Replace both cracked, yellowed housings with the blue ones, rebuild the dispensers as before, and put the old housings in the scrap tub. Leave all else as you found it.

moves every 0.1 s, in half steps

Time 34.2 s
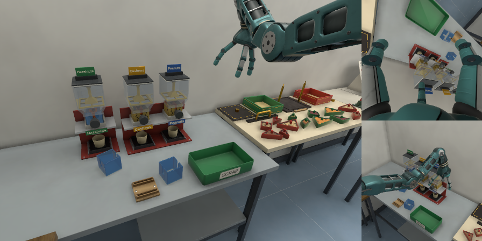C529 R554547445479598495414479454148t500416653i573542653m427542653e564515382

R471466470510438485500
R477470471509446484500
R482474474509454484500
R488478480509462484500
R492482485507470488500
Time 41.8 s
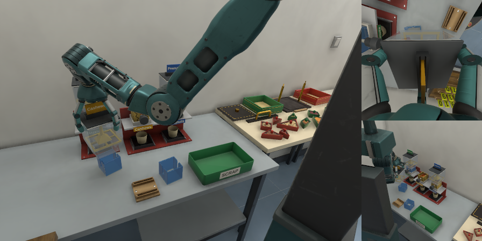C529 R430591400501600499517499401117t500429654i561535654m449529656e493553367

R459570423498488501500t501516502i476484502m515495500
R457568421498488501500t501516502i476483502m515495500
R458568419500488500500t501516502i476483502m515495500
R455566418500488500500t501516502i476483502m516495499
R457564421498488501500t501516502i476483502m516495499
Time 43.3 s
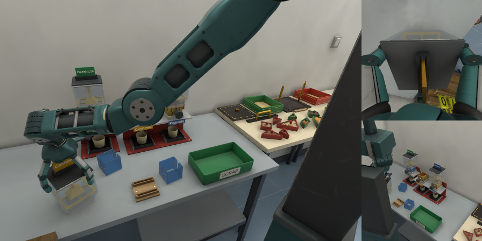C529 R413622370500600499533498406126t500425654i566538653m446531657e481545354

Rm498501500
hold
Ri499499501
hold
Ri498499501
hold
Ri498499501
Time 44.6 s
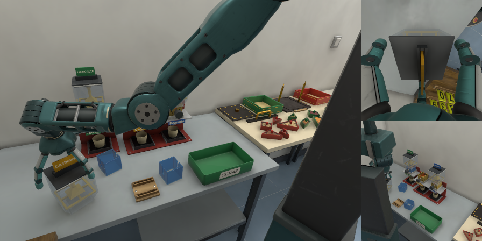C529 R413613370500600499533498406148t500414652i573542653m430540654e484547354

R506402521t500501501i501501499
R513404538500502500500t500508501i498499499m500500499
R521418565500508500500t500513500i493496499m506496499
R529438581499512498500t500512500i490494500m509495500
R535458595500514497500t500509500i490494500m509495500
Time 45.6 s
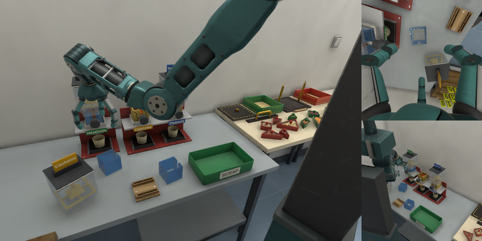C529 R428590408500600498516498401109t500435653i553531653m446531653e491550370

R549508602503514500500t500501500i493496500m506497500
R549508599503514500500t500497500i499499500m501500500
R549508599502516499500t500501500m500500499
R549504599500516500500
R550502601501514502500
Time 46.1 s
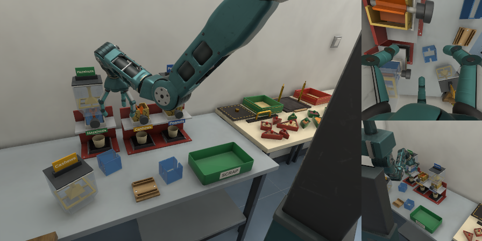C529 R442592436500600498501498400104t500439653i552530653m448530652e495549382

R550500601503514500500
R548496598502514499500
R544492590502514499500
R535490572501512502500
R524492550501508502500
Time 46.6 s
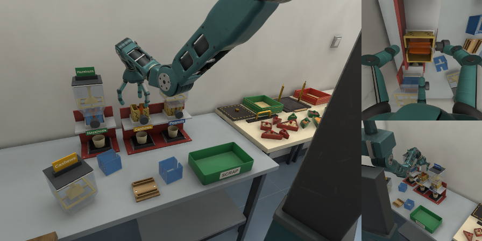C529 R453591458499600499490499401104t500439653i552530653m448530652e497544395

R512496524502504499500
R503498507502502499500
hold
hold
hold
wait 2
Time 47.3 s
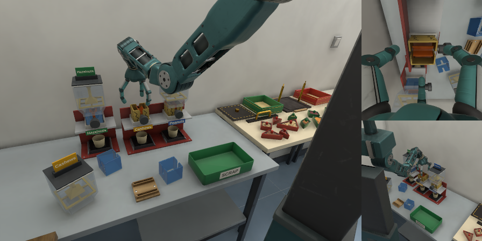C529 R454590460500600500489500401104t500439653i552530653m448530652e497543396

R504512499
R506524498500498500500t500503500i498499500m503498501
R506536498t500505500i496498500m505497501
R503540500
R500536500t500503500i496498500m503498500
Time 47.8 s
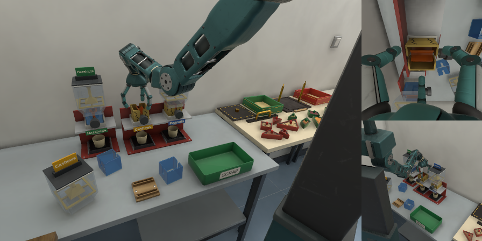C529 R455597460500600499490499401096t500443653i549528653m452528653e499545395

R500528500
Rt500502500
Rt500498500
Rt500503500i494496500m507496500
R500500500t500502500i498499500m502499500
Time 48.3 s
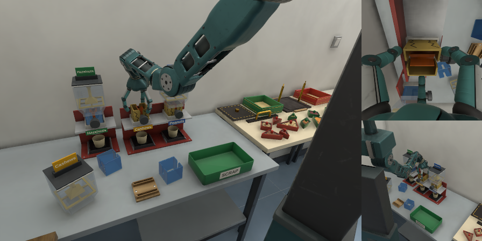C529 R455600460500600500489500401091t500444653i546526653m454527653e499545395

Rt500508500i495497500m505497500
Rt500511500i500500499m504497500
Rt500512500
Rt500499500m504497500
Rm504497499
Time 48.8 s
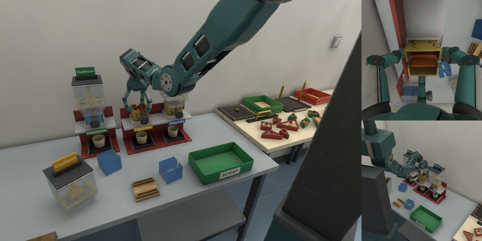C529 R455600460500600500489500401080t500454653i546526652m460523653e499545395

Rt500504499i496498500
Rt500512498i489493499m510494498
Rt500518497i482489498m516491496
Rt500518496i480488496m518490495
R500494500
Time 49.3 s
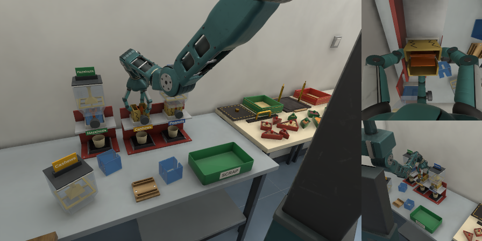C529 R455601460500600500489500401075t500455653i544525652m464521652e499545395

R500486500
R500476500
R500470500
R500472500
R500484500
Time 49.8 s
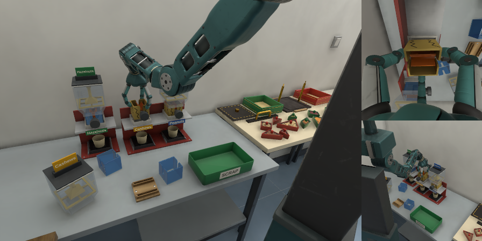C529 R455595460500600500489500401075t500455652i544525652m464521652e499545395

hold
hold
R504484489
R508468475
R523462448500502500500
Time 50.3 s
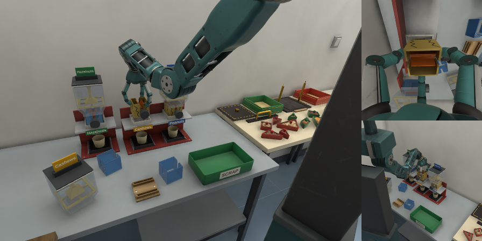C529 R456591457500600500489500401075t500455652i544525652m464521652e499546394

R541464426
R561474413500506500500i480490496m517492495
R575482414499510498500i480490496m517492495
R589496429497516500500i480490496m517492495
R600506448497522500500i480490496m517492495
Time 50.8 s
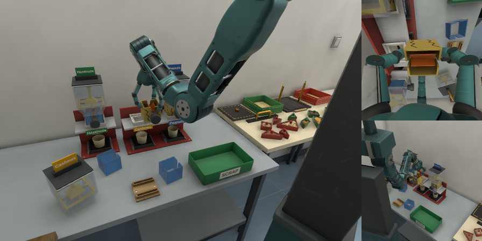C529 R474586437499600500480500402075t500455652i544525652m464521652e511558380

R607518468497530500500i480490496m517492495
R608524485499534498500i480490496m517492495
R607530502497538497500i480490496m517492495
R598534514499540498500i480490496m517492495
R593538523499540498500t500516497i479490497m517493496
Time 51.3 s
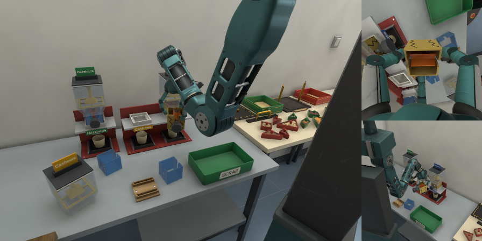C529 R501593436499600499450499413075t500455652i544525652m464521652e525564372

R588540530499538498500i479490497m517493496
R586544536499538498500i479490496m517493495
R583548543499540498500i479490496m517493496
R583554549500540497500i479490496m517493496
R580558551502538499500i479490496m517493496
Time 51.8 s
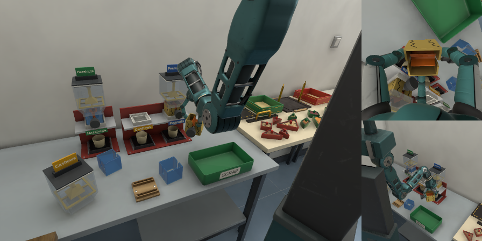C529 R523606447499600498423498436075t500455652i544525652m464521652e530564375

R577564554502534499500i479490496m518493496
R571568556502530499500i479490496m518493496
R565576553500528497500i479490496m518493496
R558580551500524497500i479490496m518493496
R544580542502518499500i479490496m518493496
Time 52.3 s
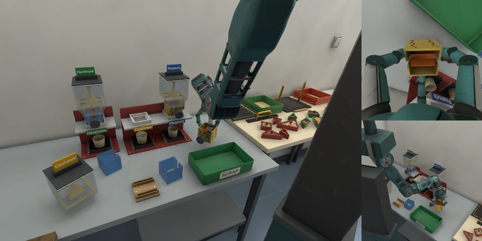C529 R540626460500600498410499457075t500455652i544525652m464521652e533560387

R528574529500512500500i479491496m518494495
R511558514500506500500i479491496m518494495
R502540506t500512498i484493498m514495497
R499520498t500504499i495498499m505498499
R499506498t500499500i501500500m499500500
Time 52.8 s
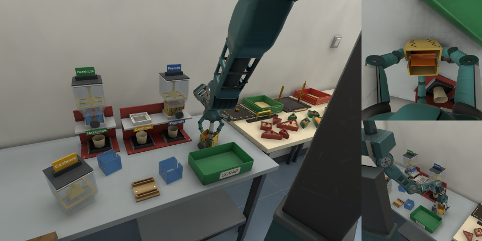C529 R542637463499600499408499461076t500454652i545526652m464521652e534556395

Rt500498500m498501500
R500504497500500500500t500498500i501501500m498501500
Rt500498500i502501500m497501500
Rt500495500i505503500m494504500
Rt500494500m492505500
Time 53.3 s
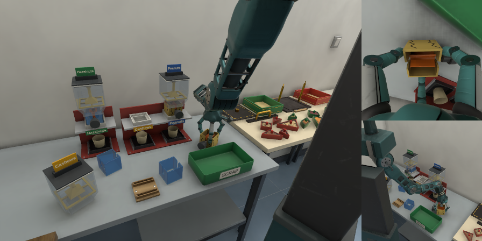C529 R542637463499600499408499461086t500449652i548528652m459523652e534556395

Rt500496500i502501500
Ri499499500
Ri497498500
Ri497498500
hold
hold
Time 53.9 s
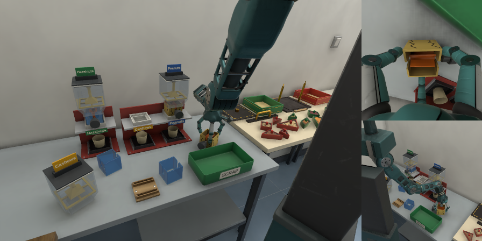C529 R542637463499600499408499461090t500447652i547527652m454526652e534556395

R500482500t500496500i503502500m496502500
R499464498t500497500i502501500m497502500
R493458488t500494500i505503500m494503500
R486464473500502500500
R475470446
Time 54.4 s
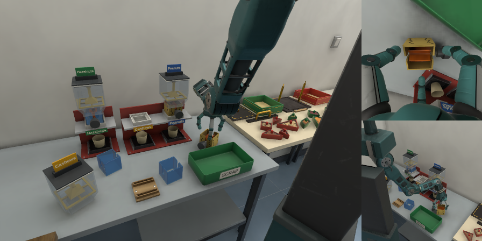C529 R541630460499600499408499461101t500441653i551529652m449529652e534559390

R460476422500504500500
R449480408499506498500
R441484404499506498500
R436488405500506500500
R432494406
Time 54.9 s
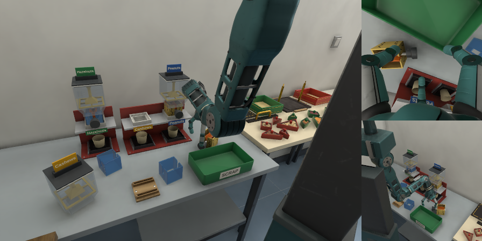C529 R528624438500600500406500465103t500440652i552530652m448530652e533565370

R427498412498500501500
R422500416498494501500
R418504420498490501500
R415506422500486500500
R414508428500480500500
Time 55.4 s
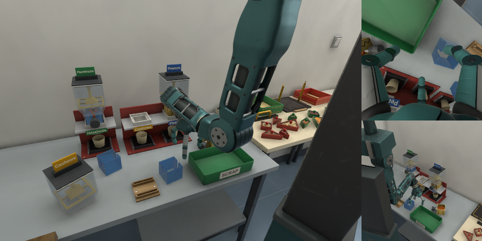C529 R510624418500600500408500462103t500440652i552530652m448530652e534567359

R418508433498476501500
R437506443498480501500
R458504457498484501500
R480502478
R492502493
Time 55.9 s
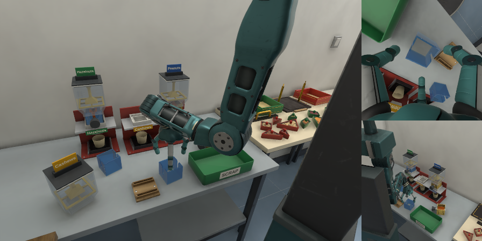C529 R494625403501600501415501447103t500440652i552530652m448530652e534567357

hold
hold
hold
R502512499
R504526499500498500500t500504500i497498500m503498500
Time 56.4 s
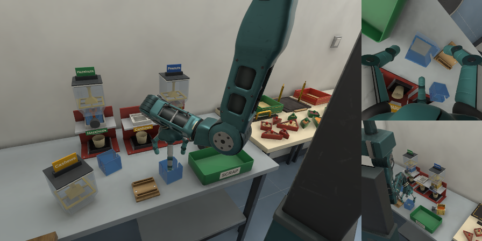C529 R494626403500600500415500447103t500440652i552530652m448530652e534567357

R504540499t500506500i495497500m505497500
R503544500
R500538500t500502500m504498500
R500526500t500506500i491495500m509495500
R500514500t500501500i499500500m500500501
